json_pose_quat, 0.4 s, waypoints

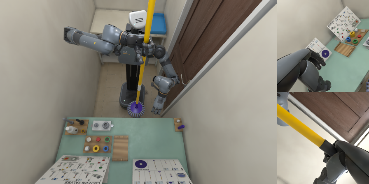R 470 116 1655, 80 60 0, -60 80 1, 32, tips 17 -10 123, 24 38 69, 6 39 66, -13 37 60. L 546 216 1201, 1 0 -100, -98 20 -1, 45, tips 17 -16 123, 26 -77 124, 6 -77 125, -15 -77 121. Base. Camera 848 65 2051, -44 1 -90, -9 99 6
{"right": {"position": [0.470, 0.116, 1.655], "rotation": [0.668, -0.223, 0.673, 0.227], "gripper": 0.032, "thumb": [0.017, -0.010, 0.123], "index": [0.024, 0.038, 0.069], "middle": [0.006, 0.039, 0.066], "ring": [-0.013, 0.037, 0.060]}, "left": {"position": [0.546, 0.216, 1.201], "rotation": [0.005, -0.633, 0.774, -0.005], "gripper": 0.045, "thumb": [0.017, -0.016, 0.123], "index": [0.026, -0.077, 0.124], "middle": [0.006, -0.077, 0.125], "ring": [-0.015, -0.077, 0.121]}, "base": [0.000, 0.000, 0.000]}

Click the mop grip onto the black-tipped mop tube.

{"right": {"position": [0.470, 0.116, 1.617], "rotation": [0.664, -0.224, 0.677, 0.227], "gripper": 0.033, "index": [0.024, 0.037, 0.070], "middle": [0.006, 0.041, 0.063], "ring": [-0.013, 0.039, 0.058]}, "left": {"position": [0.545, 0.216, 1.162], "index": [0.026, -0.078, 0.124]}}
